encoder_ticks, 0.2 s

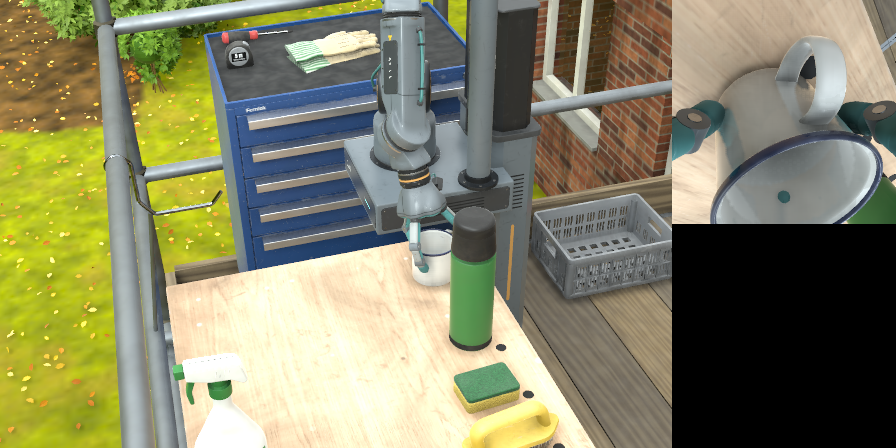R joints -73 22 131 -127 -19 101, 132 425 48, -12 32 -94, -34 88 34, 78, tips 0 -49 146, 40 23 147, -40 23 147. Torso joints 514. Camera 588 1785 1120, -16 -81 -57, -97 23 -6
1214,2303,3534,608,1833,3198,78,0,-49,146,40,23,147,-40,23,147,514

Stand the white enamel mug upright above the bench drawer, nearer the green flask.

1215,2303,3535,608,1833,3197,77,0,-50,146,41,24,147,-41,24,147,514
